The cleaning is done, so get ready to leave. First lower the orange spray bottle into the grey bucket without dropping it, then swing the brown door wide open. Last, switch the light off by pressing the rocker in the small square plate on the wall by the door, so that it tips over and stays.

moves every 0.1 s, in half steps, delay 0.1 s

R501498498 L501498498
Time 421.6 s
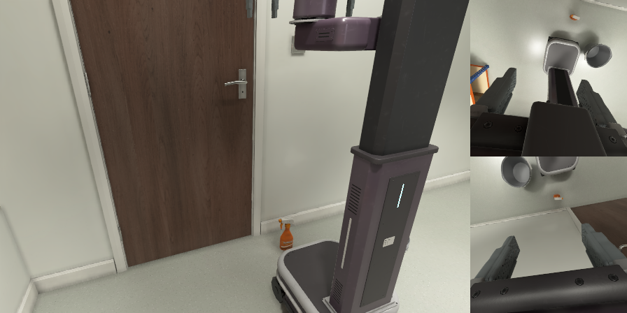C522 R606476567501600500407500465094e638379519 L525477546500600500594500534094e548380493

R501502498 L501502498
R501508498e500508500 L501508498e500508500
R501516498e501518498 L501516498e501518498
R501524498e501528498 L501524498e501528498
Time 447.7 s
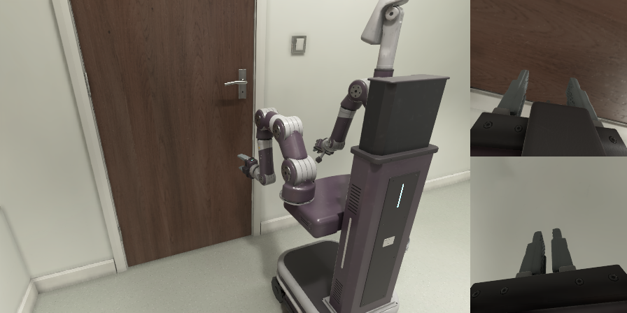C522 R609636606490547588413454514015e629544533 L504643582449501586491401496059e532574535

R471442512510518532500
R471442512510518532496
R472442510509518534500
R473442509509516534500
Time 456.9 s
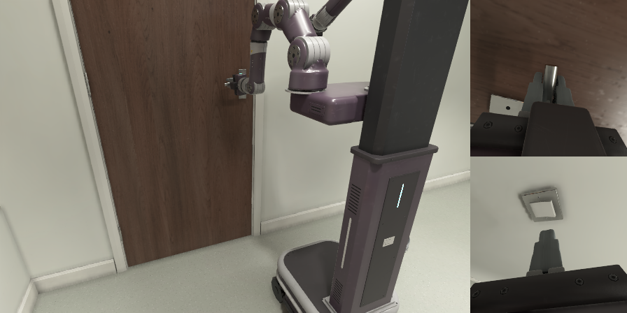C522 R588491613498526597499403526000e631434521 L491545603449503586490401497020e528476537

L501492498502500501500
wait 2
L501498498505500496500
L503506499506500488500
L504518500508500480500
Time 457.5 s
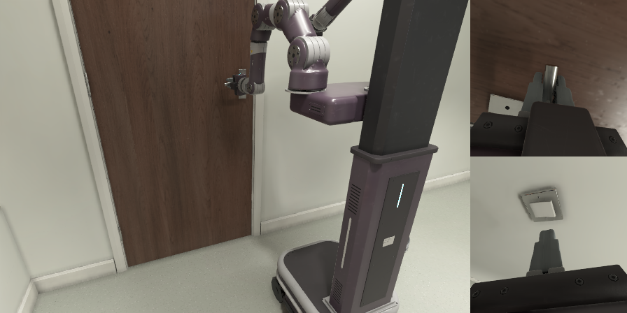C522 R588491613498526597500403526000e631434521 L491545603449502586485401494020e527477538

L506532501509500473500
L508540502509500469500
L511542501509500469500
L514542503508500468500
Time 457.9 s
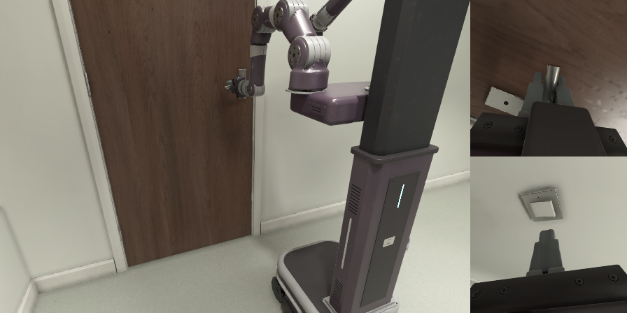C522 R588491612498526597499403526000e631434521 L492550603449505586464408484020e527480539

L516540504508502468500
L520540506508502468500
L521538507508502468500
L524536506506502471500
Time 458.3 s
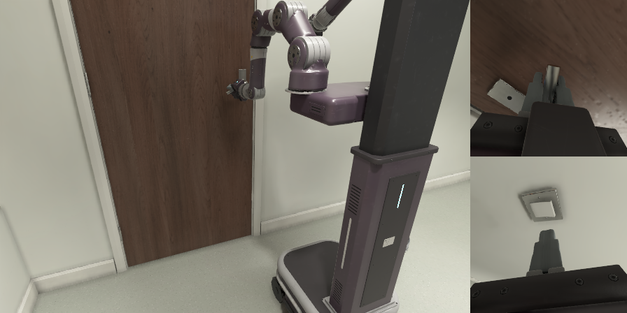C522 R588491612498526597499403526000e631434521 L493554604451508587446419477020e528482540

L524532506504502475500
L523528508503502481500
L521524507500502487500
hold
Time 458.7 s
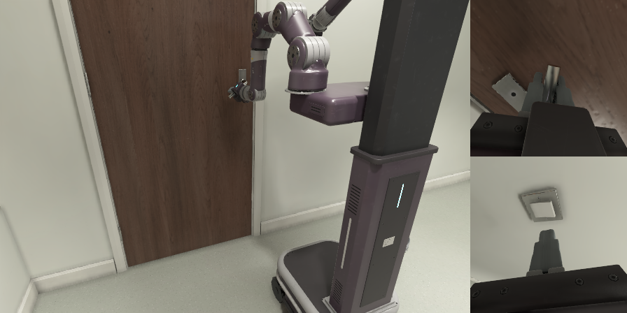C522 R588491612498526597499403526000e631434521 L495557604452511587434430472020e528484541

L516516504496502498500
hold
hold
L522518493495504502500
L527520483495506502500
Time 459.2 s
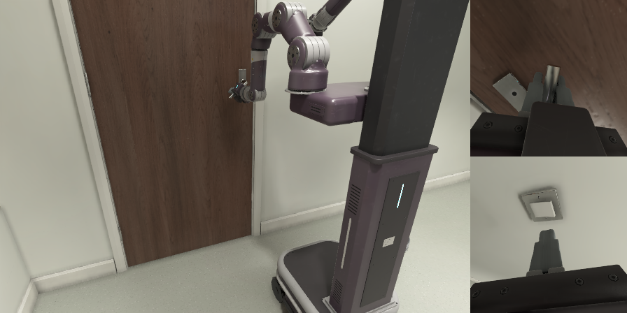C522 R588491613498526597499403526000e631434521 L495557604453511588434430473020e528484541

L533520463495510502500
L535514446494512503500
L532508431492514511500
L524500427491514522500
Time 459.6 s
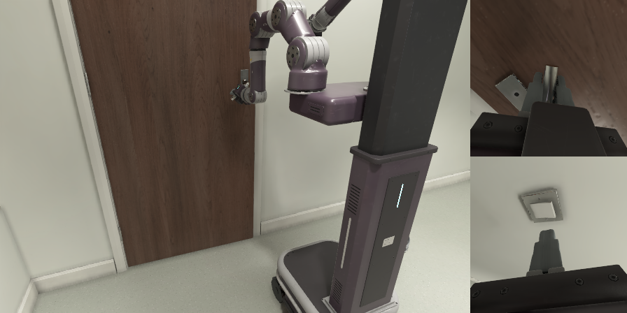C522 R588491613498526597499403526000e631434521 L498557594459511590434428478020e525482537

L516492434488512532500
L511488445486510536500
L509486453488508536500
L509486453488508536500
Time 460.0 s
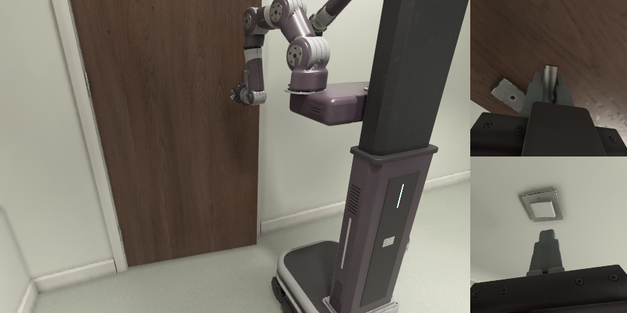C522 R588491613498526597499403526000e631434521 L498552581464507593454412488020e518480530

L510484451490508537500
R505498498 L510482446490508537500
L510480442490510536500
L511480440491510534500
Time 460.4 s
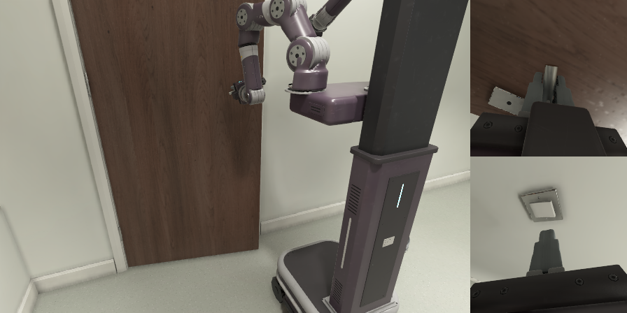C522 R588491613498526597499403526000e631434521 L498548572468504594474403495020e512477521

L511480436494510529500e460492443
L511482436496510521500e460492439
L510490446497510510500e468496445
L508494463500506504540e479500458
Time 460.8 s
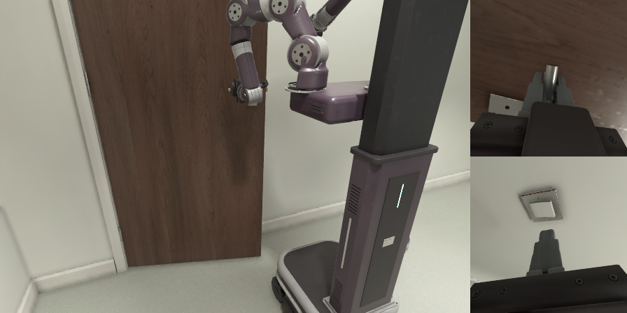C522 R588491613498526597499403526000e631433521 L499544558475502597489401499020e504475508

L507494481e492498480
L508496493500500500500e498500495
L504500497e496502498
Le498502499
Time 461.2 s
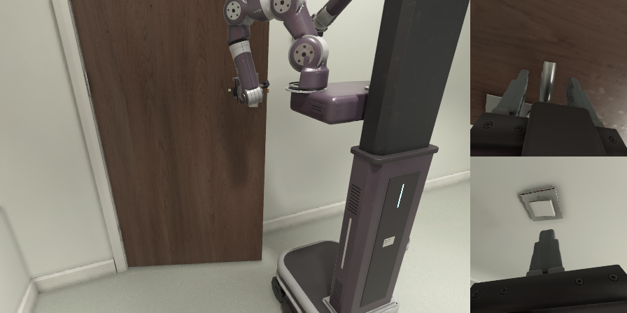C522 R589491613498526597500403526000e631433521 L500544557476502597490401499060e503475505

hold
L503498495
L508498484
L510498472
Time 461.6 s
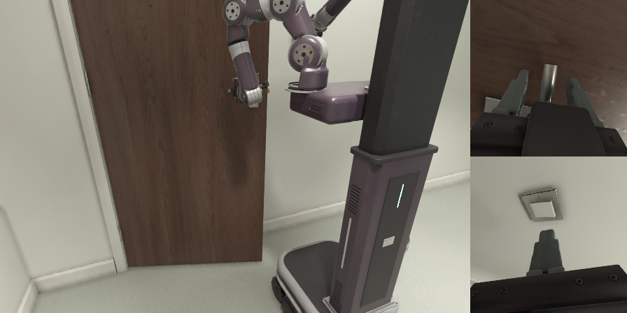C522 R588491613498526597499403526000e631433521 L500544556475502597489401499060e502475504

L513498453
R501498498 L517496441
L516496443
L512498459
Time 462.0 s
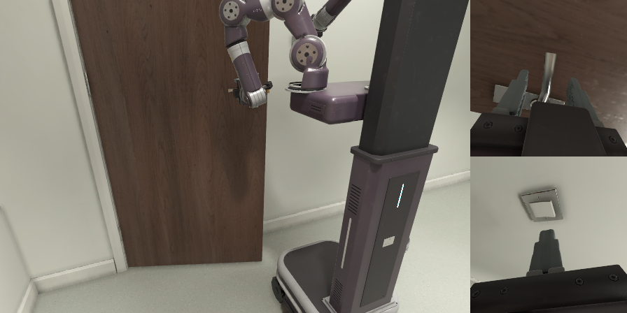C522 R588491613498526597499403526000e631433521 L502543545475502597489401499060e499476493

L509498478
hold
hold
hold
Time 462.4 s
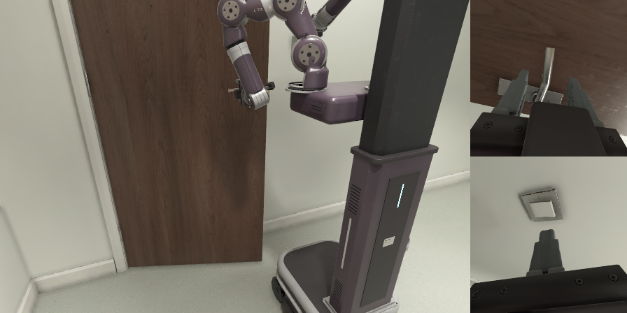C522 R588491613498526597499403526000e631433521 L503543542475502597489401499060e498477489

L504520505496506500493
L509544509491510500478
L517572515487516500500
L527592521484520501460
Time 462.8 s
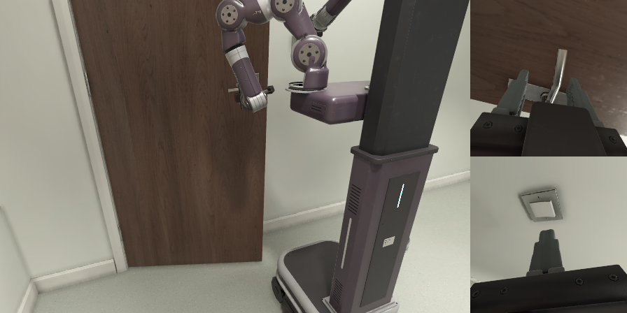C522 R588491613498526597499403526000e631433521 L505552544482506598490401505061e496482491

L544602523478526502460
L559600522478530502460
L573588515478532502478
L582576511480534503500
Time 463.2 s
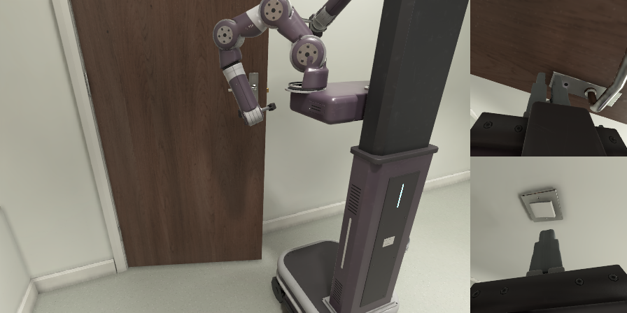C522 R588491613498526597499403526000e631433521 L516572549502520598494402520000e494496497

L588566508480534503500
L592558505483534502500
L597552505485536503500
L599552509487536507500
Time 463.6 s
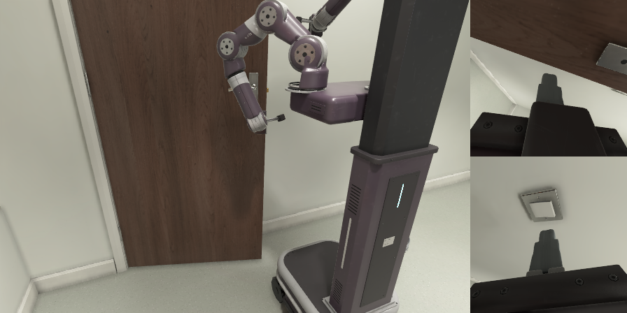C522 R588491613498526597499403526000e631433521 L535586550525531592502405532000e498503508

L593550528490530511500
L588550548493520514500
L578546563498506517500
L568544569501490519500
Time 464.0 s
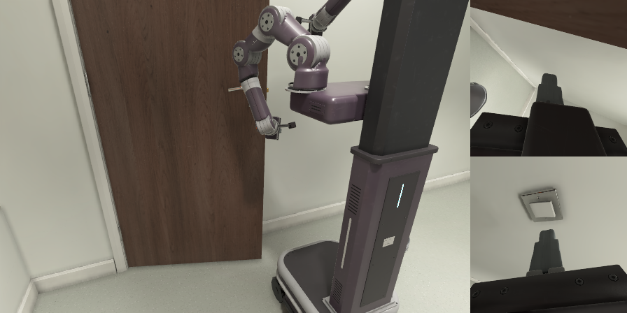C522 R588491613498526597499403526000e631433521 L553597559536538585516408535000e517510529

L545534569506476519500
R504498497502500501500 L525522565508468515500
L505510559511464513500
L494504555512462511500
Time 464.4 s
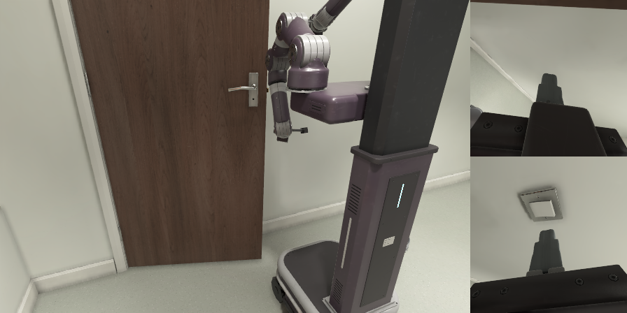C522 R588491613498525597500403525000e631433521 L559603573515537592520408534000e547516541

L487498547512462511500
L482492543511460508500
L479486536511460508500
L477482531514462507500
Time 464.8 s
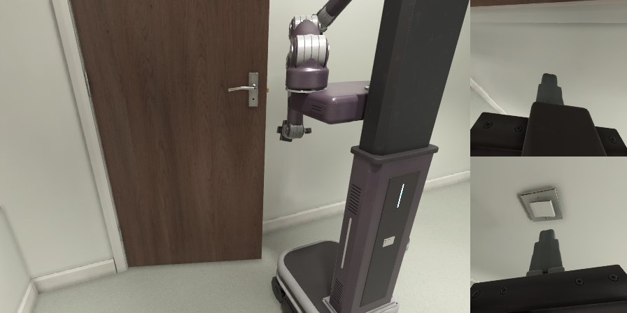C522 R588491613498525597500403525000e631433521 L556602582488530595518407531000e565518542

R500498496 L475480526514462507500
L472480519514462507500
L468476517514460507500
L466476514513460505500
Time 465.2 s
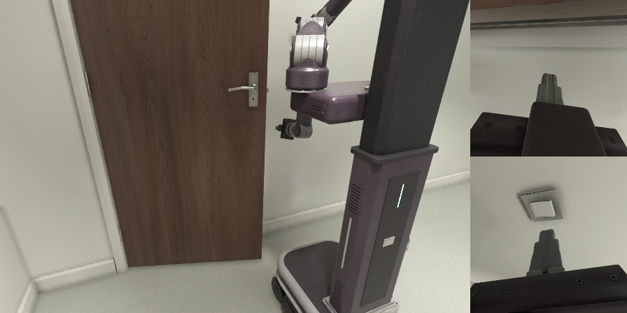C522 R588491613498525597500403525000e631433521 L551599587463519591516405527000e575519541

L467474512513462505500
L464476508513462505500
L464476504513462505500
L465474502512460502500
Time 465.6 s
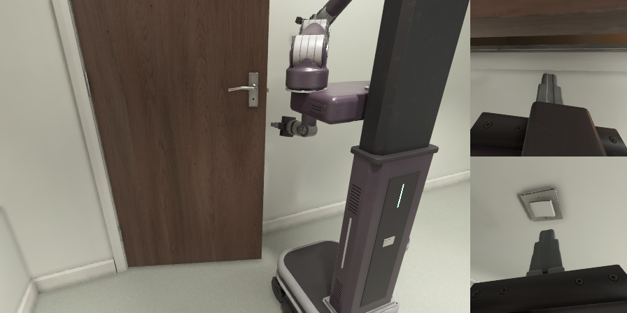C522 R588491613498525597500403525000e631433521 L544594589440510579512403522000e579520541

L464476499512460502500
L465476498512462502500
L467478494510462503500
L470478493511462501500
